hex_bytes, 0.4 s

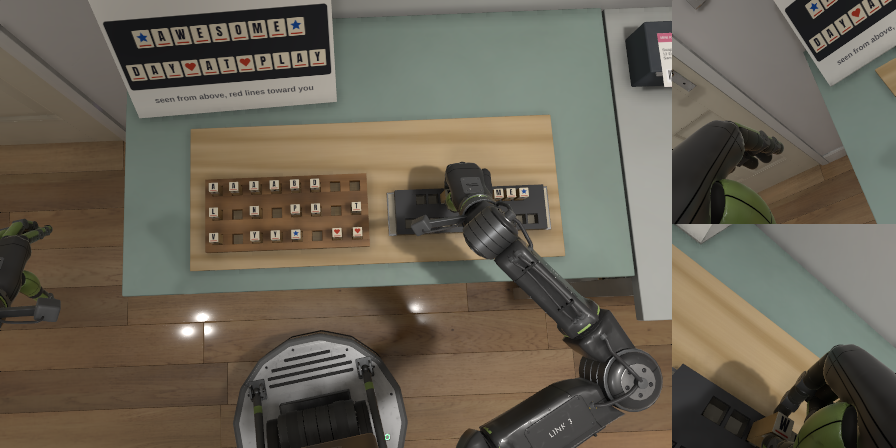R 213 986 212, 0 100 0, -4 0 100, 5, tips 15 31 124, 16 59 125, 6 44 63, -10 42 56, -22 41 51. L -459 817 60, 0 100 0, 20 0 -98, 96, tips 15 12 123, 21 -106 124, 4 -106 125, -13 -107 122, -28 -104 102. Base. Camera 1060, -1 99 15, 100 1 0

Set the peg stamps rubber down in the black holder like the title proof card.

800801889800800800FFF800800800800800800800800800800800800800800800800800800800800800000800800800800800800800800800800800800800800800800800800
